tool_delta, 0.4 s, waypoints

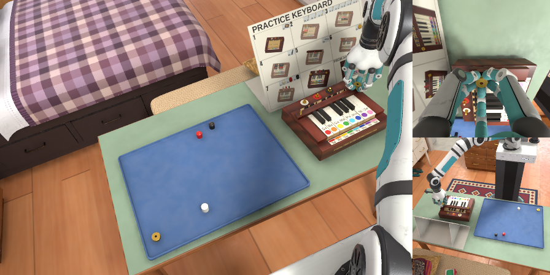R 391 725 765, 0 100 0, -50 0 -87, 20, tips 0 -17 147, 17 -5 147, 11 15 147, -11 15 147, -17 -5 146. Base. Camera 826, -10 77 63, 99 13 0

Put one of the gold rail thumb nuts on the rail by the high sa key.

R500501502499500573485t500510495i487505493m491488492r509488492l512505494 B500500500
